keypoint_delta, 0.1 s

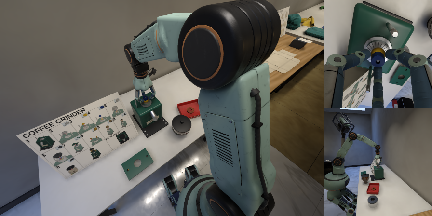R -92 484 433, 0 100 0, 42 0 -91, 30, tips 0 -23 147, 20 12 147, -20 11 146. Base. Head -22 53. Camera 1452, 0 80 60, 100 0 0

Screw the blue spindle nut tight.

R500500500502500496498500504t500503500i498499500m502499500 B500500500
